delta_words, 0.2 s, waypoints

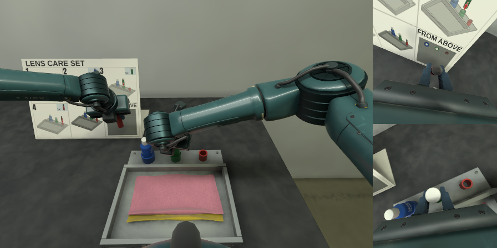R -35 419 385, 10 82 56, 98 1 -20, 27. L -236 372 468, -11 82 56, 98 0 20, 18. Base. Head 0 41. Camera 498, 0 66 75, 100 0 0

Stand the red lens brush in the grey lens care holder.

R down 6 close 26 L close 18 B500500500
